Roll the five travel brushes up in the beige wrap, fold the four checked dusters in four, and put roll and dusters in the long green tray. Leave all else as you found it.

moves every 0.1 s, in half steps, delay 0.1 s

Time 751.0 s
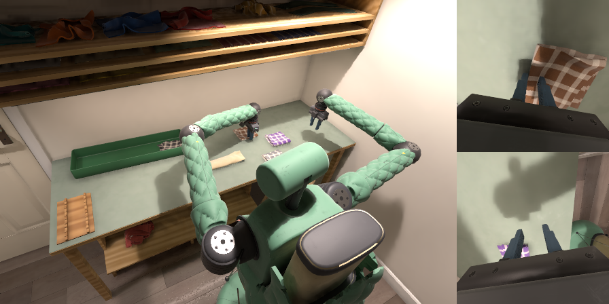C543 R647733563500600500551500414039e727697467 L549762566500600500459500591018e466686471

L496500502500500500496
L496500502
L497500500500500500496
L499500502
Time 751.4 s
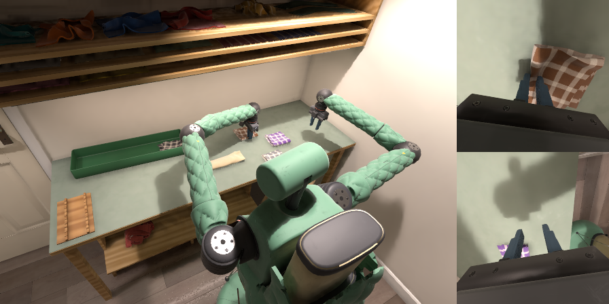C543 R647733563500600500551500414039e727697467 L548762567500600500459500591011e466685471

L499500502502500501497
L497500500
L497500500500500500497
L497500500
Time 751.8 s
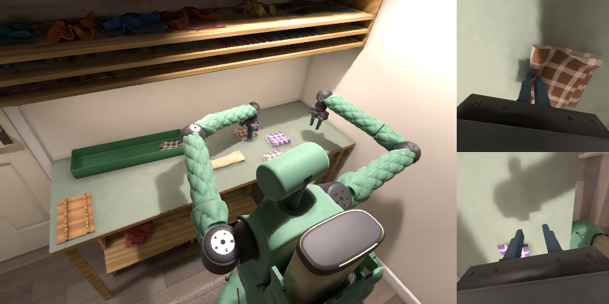C543 R647733563500600500551500414039e727697467 L548762568500600500459500591004e467685472

L497500500
hold
hold
L498500499500500500509
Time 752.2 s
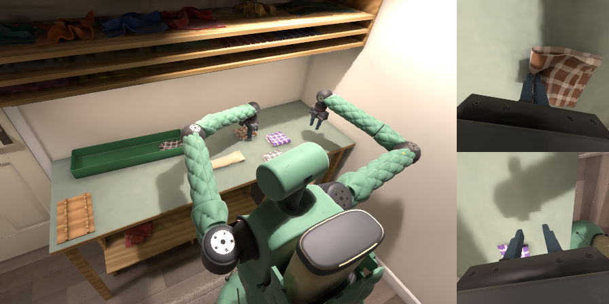C543 R647733563500600500551500414039e727697467 L548762568500600500459500591004e467686472

hold
hold
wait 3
L497488500
L496476502
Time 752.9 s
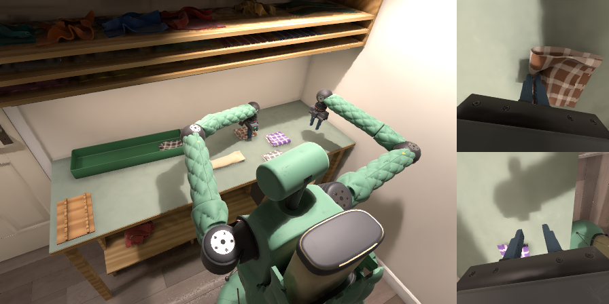C543 R647733563500600500551500414039e727697467 L548762568500600500459500591005e467686472

L495466503
L496462505
L495458506500502500500
L491452511500504500500e525492505
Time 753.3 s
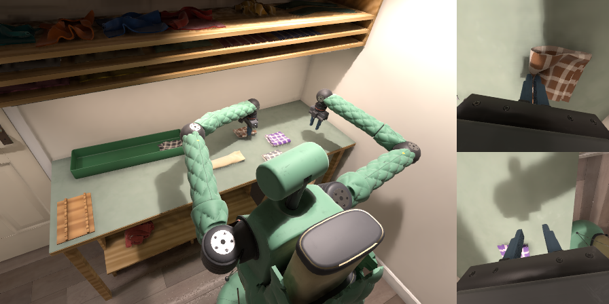C543 R647733563500600500551500414039e727698467 L547756570500600500459500591005e467683471

L489450516502504501500e530490508
L486446520502506501500e532488506
L485444521500506500500
L483444520500506500500
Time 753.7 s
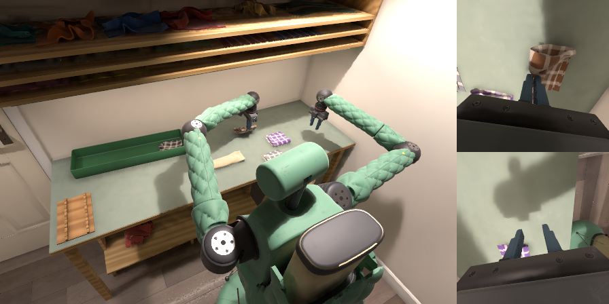C543 R647733563500600500551500414039e727698467 L545746574499600500463500593005e469679471

L484444515500510500500
L484444510501514498500
L476442500501520498500e511488502
L467438493500528500500e503482497
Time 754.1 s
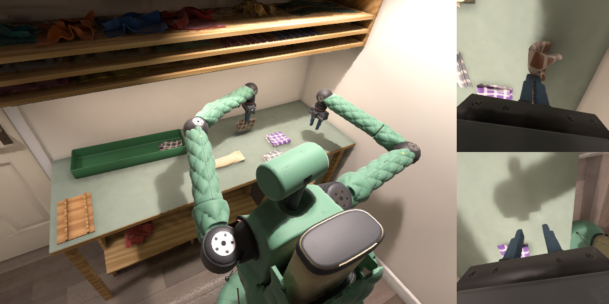C543 R647733563500600500551500414039e727698467 L541734578500600500470500595005e471675471

L458438488502532501500e491480492
L449444483500532500500
L446452480500530500500
L442460479500530500500
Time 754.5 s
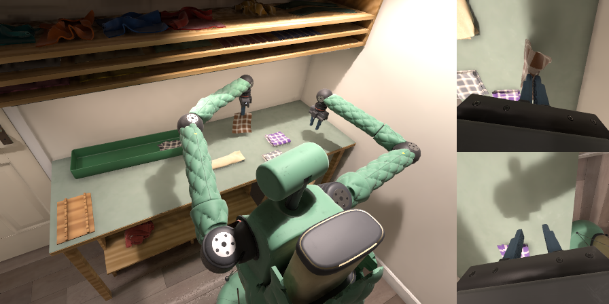C543 R647732563500600500551500414039e727698467 L532721576500600500492500600005e464668468

L440472478499532502500e471498488
L440482478499532502500e471500488
L463490484500520500500
L487494494
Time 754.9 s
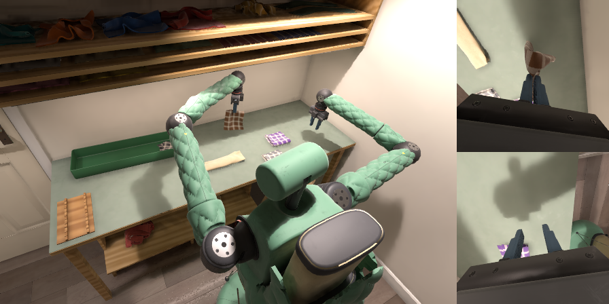C543 R647732563500600500551500414039e727698467 L520715572500600500516500599005e453665463

hold
hold
hold
hold
